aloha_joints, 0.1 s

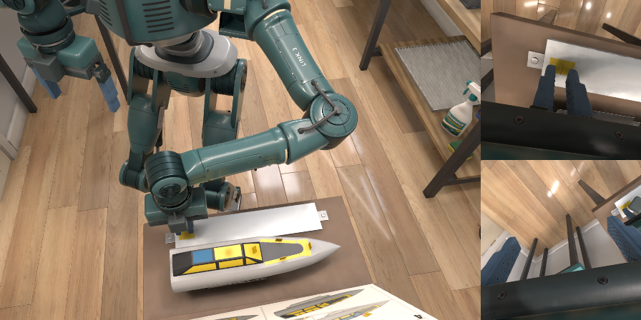R joints 106 14 -79 103 -72 100 -88, 352 11 282, 0 0 -100, 0 100 0, 110. L joints 63 46 -73 104 -109 92 -100, 444 204 39, 0 0 -100, -42 91 0, 15. Torso joints 349. Base. Camera 716 417 743, -55 -17 -82, -29 96 -1
[1.099, 0.804, -1.273, 1.819, -1.895, 1.601, -1.742, 0.14, 1.844, 0.241, -1.383, 1.792, -1.252, 1.751, -1.536, 1.00, 0.349, 0.000, 0.000, 0.000]

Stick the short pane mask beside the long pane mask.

[1.095, 0.807, -1.273, 1.819, -1.899, 1.597, -1.735, 0.14, 1.844, 0.241, -1.383, 1.791, -1.252, 1.751, -1.536, 1.00, 0.349, 0.000, 0.000, 0.000]
